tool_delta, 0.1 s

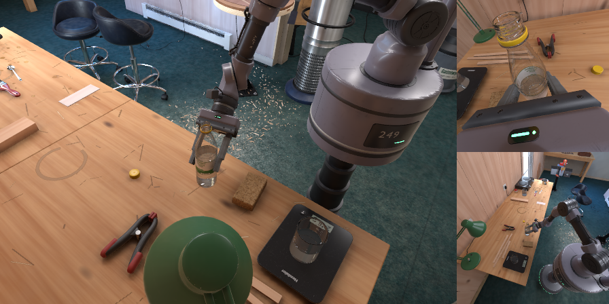R -37 608 563, -29 59 -75, -93 0 36, 59. Camera 707, 3 70 71, 100 -5 0

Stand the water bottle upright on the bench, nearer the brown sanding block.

R489499507499500500498
